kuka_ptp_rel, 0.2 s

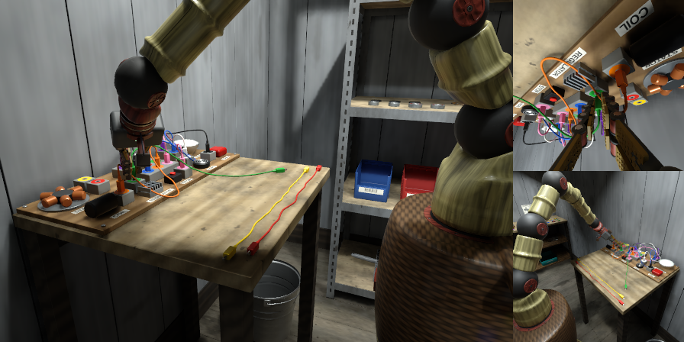R joints -27 34 4 96 -65 45 116, 739 169 76, 56 -43 -71, 64 77 3, 11. Torso joints 86. Base. Camera 191 737 310, 37 -87 -31, -92 -39 0

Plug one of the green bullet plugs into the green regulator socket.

PTP_REL {A1 0.03, A2 0.61, A3 0.42, A4 -0.28, A5 -0.65, A6 -0.32, A7 0.89}
GRIP(0.0)
